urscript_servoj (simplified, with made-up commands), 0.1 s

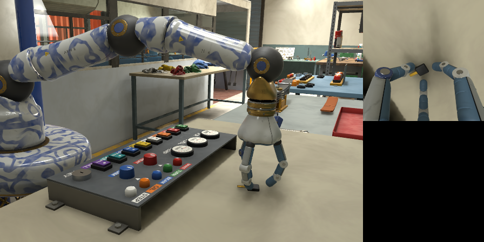R joints -23 64 -26 45 23 74 46, 676 149 25, 0 -1 -100, 75 -66 0, 42, tips 0 -29 146, 25 15 147, -25 14 147. Torso joints 495. Base. Camera 846 -513 322, -46 85 -24, 88 48 1
servoj([-0.4045, 1.1207, -0.4464, 0.7901, 0.4067, 1.2982, 0.8005])
rq_move(180)
set_thumb([0.000, -0.029, 0.146])
set_index([0.025, 0.015, 0.147])
set_middle([-0.025, 0.014, 0.147])
set_torso([0.495])
set_base([0.000, 0.000, 0.0000])

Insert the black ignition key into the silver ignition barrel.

servoj([-0.4047, 1.1308, -0.4428, 0.7993, 0.4083, 1.2783, 0.7979])
rq_move(194)
set_thumb([0.000, -0.025, 0.146])
set_index([0.020, 0.012, 0.147])
set_middle([-0.021, 0.012, 0.147])
set_base([0.000, 0.000, -0.0002])
